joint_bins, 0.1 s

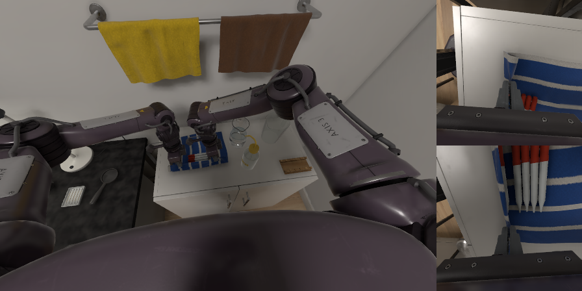R joints 90 -2 -125 71 -68 17 71, 458 -33 404, -16 -16 -98, 99 2 -16, 2. L joints 77 31 -102 86 -76 -3 60, 449 142 404, -15 0 -99, 99 7 -15, 2. Torso joints 793. Base. Camera 126 -7 1041, 53 -6 -84, -11 -99 0

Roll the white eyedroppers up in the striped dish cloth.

126 122 125 116 125 135 123 0 128 123 128 117 125 134 123 1 128 128 128 128
